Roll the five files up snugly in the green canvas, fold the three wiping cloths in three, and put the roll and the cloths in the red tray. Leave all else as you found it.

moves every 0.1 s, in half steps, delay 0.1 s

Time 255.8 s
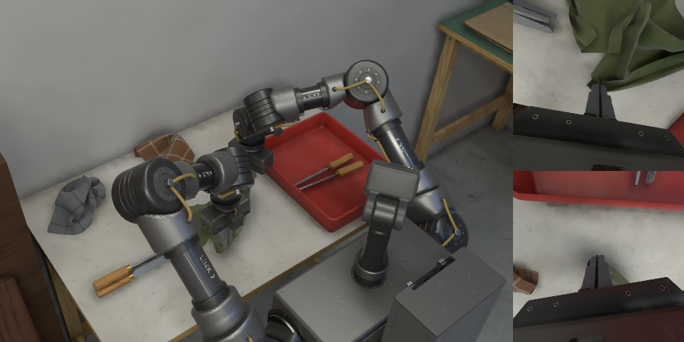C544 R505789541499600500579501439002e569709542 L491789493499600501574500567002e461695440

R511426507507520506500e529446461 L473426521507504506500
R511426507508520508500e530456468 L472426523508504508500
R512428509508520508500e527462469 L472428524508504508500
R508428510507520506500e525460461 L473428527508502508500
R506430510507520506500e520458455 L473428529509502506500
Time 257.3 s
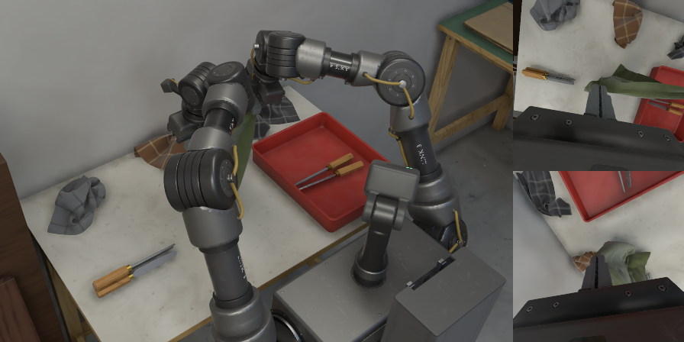C544 R507735551483596523538528412002e578684514 L470734515483596524579499561002e485681434

R490438518511512513500 L476438536512502511500
R490446518510510512500 L478446532510500508500
R491456514506508510500 L480458526508500508500
R493470511505506507500 L485470519507500506500
R495484505 L492484510
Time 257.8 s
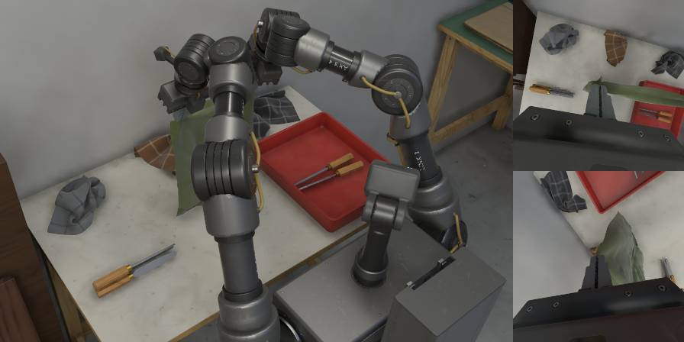C544 R505720555476592532525538411002e576683506 L464720524476592532580500560002e494682441

hold
hold
hold
hold
hold
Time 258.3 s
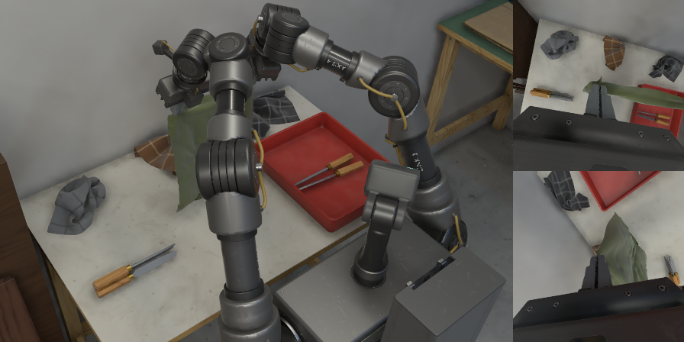C544 R504718556475591533524539411002e575683505 L463718525475591534580500560002e495682442

hold
hold
hold
hold
hold
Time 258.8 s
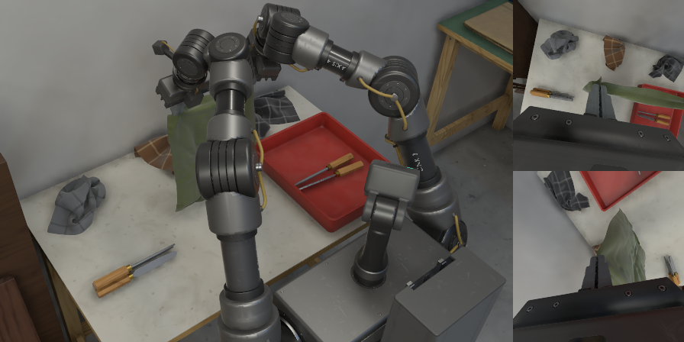C544 R504718556475591533524539411002e575683505 L463718525475591534580500560002e495682442

hold
hold
hold
hold
hold
